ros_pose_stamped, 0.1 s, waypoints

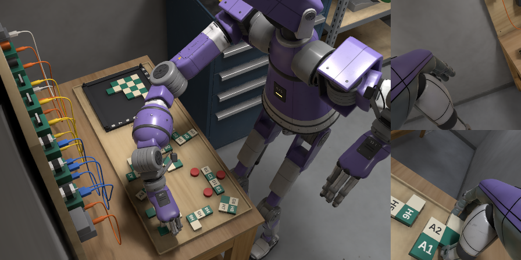R 546 60 55, 1 1 -100, 22 98 1, 51, tips 15 14 124, 24 79 125, 7 79 126, -10 42 56. L 302 385 433, 0 0 -100, -100 0 0, 96, tips 15 12 123, 21 -106 124, 4 -106 125, -13 -107 122. Base. Camera 914 570 1260, -42 -47 -77, -76 65 2
right_pose: {position: {x: 0.5455, y: 0.0599, z: 0.0547}, orientation: {x: 0.109, y: 0.994, z: 0.005, w: 0.004}}
right_gripper: {position: 0.0506}
right_thumb: {thumb_x: 0.0153, thumb_y: 0.0136, thumb_z: 0.1245}
right_index: {index_x: 0.0236, index_y: 0.0793, index_z: 0.1254}
right_middle: {middle_x: 0.0065, middle_y: 0.0791, middle_z: 0.1255}
right_ring: {ring_x: -0.0099, ring_y: 0.0421, ring_z: 0.0559}
left_pose: {position: {x: 0.3018, y: 0.3851, z: 0.4330}, orientation: {x: 0.707, y: -0.707, z: 0.000, w: 0.001}}
left_gripper: {position: 0.0960}
left_thumb: {thumb_x: 0.0150, thumb_y: 0.0120, thumb_z: 0.1231}
left_index: {index_x: 0.0211, index_y: -0.1057, index_z: 0.1242}
left_middle: {middle_x: 0.0040, middle_y: -0.1062, middle_z: 0.1253}
left_ring: {ring_x: -0.0125, ring_y: -0.1069, ring_z: 0.1215}
base: {forward: 0.0000, left: 0.0000, turn_left: 0.000}

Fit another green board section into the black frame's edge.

right_pose: {position: {x: 0.5176, y: 0.0078, z: 0.0625}, orientation: {x: 0.193, y: 0.981, z: 0.004, w: 0.004}}
right_gripper: {position: 0.0365}
right_thumb: {thumb_x: 0.0162, thumb_y: 0.0291, thumb_z: 0.1226}
right_index: {index_x: 0.0228, index_y: 0.0706, index_z: 0.1244}
right_middle: {middle_x: 0.0064, middle_y: 0.0715, middle_z: 0.1242}
right_ring: {ring_x: -0.0098, ring_y: 0.0421, ring_z: 0.0558}
left_pose: {position: {x: 0.3014, y: 0.3849, z: 0.4337}, orientation: {x: 0.707, y: -0.707, z: 0.000, w: 0.000}}
base: {forward: 0.0002, left: -0.0002, turn_left: 0.000}
